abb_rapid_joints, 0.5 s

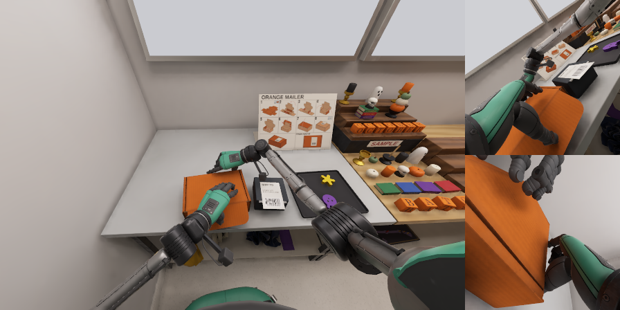R joints 38 15 -27 64 81 -67 -100, 565 -40 856, 36 33 -87, -17 94 29, 72, tips 15 -12 123, 15 106 124, 6 43 74, -10 40 66, -22 39 60. L joints 7 32 -51 124 -10 -40 36, 377 -45 894, 39 -30 -87, -70 52 -49, 96, tips 15 9 123, 21 -102 125, 4 -106 125, -13 -107 122, -28 -104 102. Torso joints 319. Base. Head -9 40. Camera 107 -13 1381, 72 -12 -68, -16 -99 1
T_ROB_R: MoveAbsJ [37.5,14.7,-26.7,64.4,80.7,-66.6,-100.2], vmax, fine, tool0;
T_ROB_R: g_MoveTo 71.9;
T_ROB_R: Set_thumb [15.0,-12.3,123.0];
T_ROB_R: Set_index [15.2,105.7,123.7];
T_ROB_R: Set_middle [6.4,43.4,74.1];
T_ROB_R: Set_ring [-9.8,40.3,66.0];
T_ROB_R: Set_little [-21.6,39.1,59.5];
T_ROB_L: MoveAbsJ [6.5,31.8,-51.2,124.5,-9.6,-39.8,35.6], vmax, fine, tool0;
T_ROB_L: g_MoveTo 96.0;
T_ROB_L: Set_thumb [15.1,9.0,122.9];
T_ROB_L: Set_index [20.6,-101.8,125.4];
T_ROB_L: Set_middle [4.2,-106.5,125.3];
T_ROB_L: Set_ring [-12.7,-106.8,121.8];
T_ROB_L: Set_little [-27.8,-104.3,102.2];
Set_torso [319.3];
Set_base [0.0,0.0,0.0];
Set_head [-9.0,39.8];

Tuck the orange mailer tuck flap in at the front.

T_ROB_R: MoveAbsJ [37.5,14.7,-26.7,64.4,80.7,-66.5,-100.2], vmax, fine, tool0;
T_ROB_R: g_MoveTo 72.2;
T_ROB_R: Set_thumb [15.3,-12.4,123.1];
T_ROB_R: Set_index [15.3,106.0,123.4];
T_ROB_R: Set_middle [5.8,43.4,74.2];
T_ROB_R: Set_ring [-10.3,40.3,66.1];
T_ROB_R: Set_little [-20.9,39.1,59.6];
T_ROB_L: MoveAbsJ [10.3,30.9,-51.8,135.1,-1.9,-58.3,31.4], vmax, fine, tool0;
T_ROB_L: Set_thumb [14.6,9.5,123.8];
T_ROB_L: Set_index [20.7,-105.8,123.8];
T_ROB_L: Set_middle [4.2,-106.6,125.2];
T_ROB_L: Set_ring [-12.6,-107.0,121.7];
T_ROB_L: Set_little [-28.0,-103.6,102.6];
Set_base [0.1,0.0,0.0];
